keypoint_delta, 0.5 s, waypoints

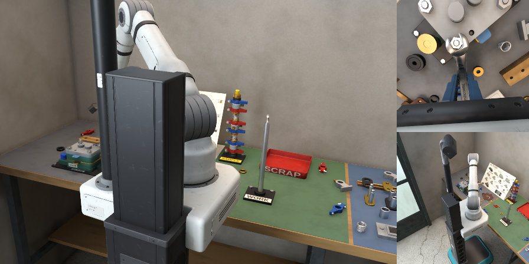R -326 562 1376, -1 100 1, -58 -2 81, 18. Base. Camera 1459, 1 35 94, 100 -3 0

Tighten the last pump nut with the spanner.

R511500475485500507518501484 B500500500
